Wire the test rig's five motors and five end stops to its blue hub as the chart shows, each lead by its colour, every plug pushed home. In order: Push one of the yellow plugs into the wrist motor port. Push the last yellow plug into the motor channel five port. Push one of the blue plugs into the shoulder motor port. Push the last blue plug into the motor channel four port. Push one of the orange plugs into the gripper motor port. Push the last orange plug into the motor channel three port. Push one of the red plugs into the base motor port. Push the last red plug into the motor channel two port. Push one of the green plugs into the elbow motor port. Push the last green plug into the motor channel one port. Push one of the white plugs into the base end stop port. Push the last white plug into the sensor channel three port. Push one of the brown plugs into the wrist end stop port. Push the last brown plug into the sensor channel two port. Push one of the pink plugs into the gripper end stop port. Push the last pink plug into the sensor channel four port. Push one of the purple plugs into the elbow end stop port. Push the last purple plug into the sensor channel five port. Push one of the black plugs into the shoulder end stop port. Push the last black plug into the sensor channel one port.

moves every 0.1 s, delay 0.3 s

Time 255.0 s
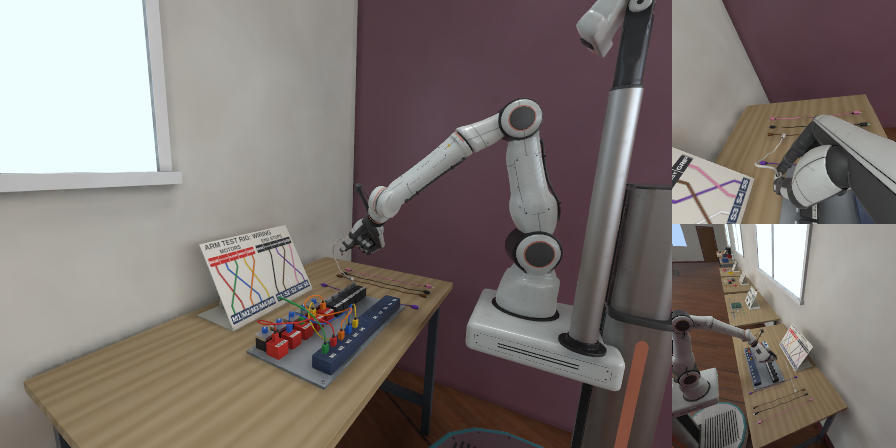C511 R510583535430567526556528578000t518553677i523580679m510564589r485562579l469559572e619473472

R491539473507501487500
R493532480506501488500
R494524485505500489500
R497515491503499492500t505519494i503482493m500500499
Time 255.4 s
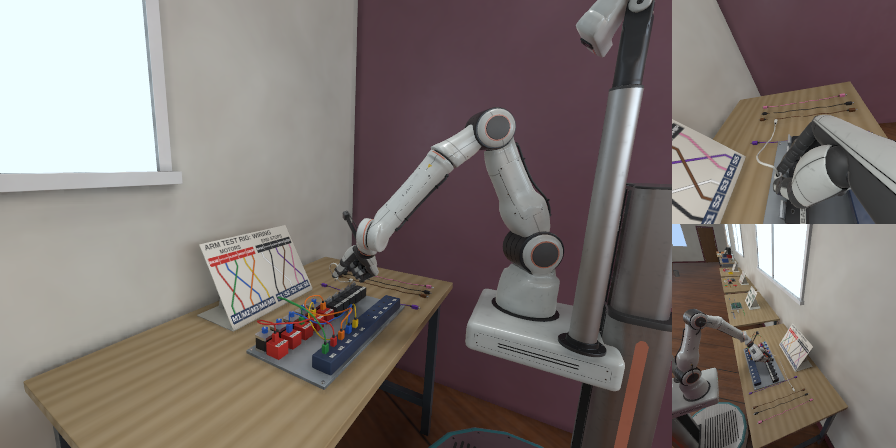C511 R504601516437569536562517576000t518553677i523580679m510564589r485562579l469559572e598481467

R499507496t505516495i503484494
R500502499500500499500t504513496i502488496
R501500500500500500500
hold
